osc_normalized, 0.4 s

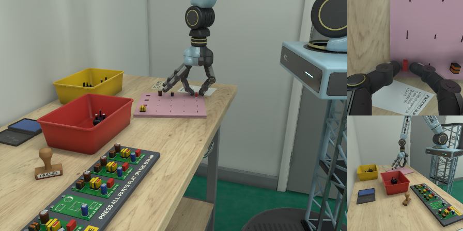R 446 -237 36, 2 0 -100, 100 0 2, 15, tips 0 -20 176, 30 123 159, 0 18 178, -30 125 157. Camera 507 962 431, 2 -92 -39, -100 -2 0

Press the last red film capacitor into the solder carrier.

[0.003, -0.001, 0.004, 0.000, 0.000, 0.000, 0.98, 0.000, 0.032, -0.001, 0.000, 0.000, 0.000, 0.000, -0.042, 0.000, 0.000, 0.000, 0.000]
